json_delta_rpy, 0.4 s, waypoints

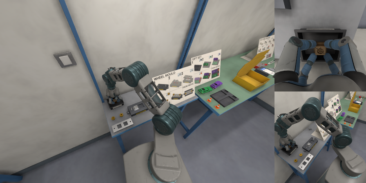R 595 210 50, 3 1 -100, 53 85 2, 37, tips 0 -28 157, 28 0 157, 0 28 157, -28 0 156. Base. Camera 17 145 760, 66 -15 -74, -23 -97 0

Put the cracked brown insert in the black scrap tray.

{"arm": {"position": {"x": -0.4, "y": 0.0, "z": -18.4}, "rotation": {"roll": -0.4, "pitch": 1.7, "yaw": -0.1}, "grip": 0.14, "thumb": {"thumb_x": 0.0, "thumb_y": 10.3, "thumb_z": -4.0}, "index": {"index_x": -16.8, "index_y": 0.0, "index_z": -7.0}, "middle": {"middle_x": 1.0, "middle_y": -18.0, "middle_z": -8.0}, "ring": {"ring_x": 15.7, "ring_y": 0.0, "ring_z": -6.9}}, "base": {"forward": 0.2, "left": 0.0, "turn_left": 0.0}}
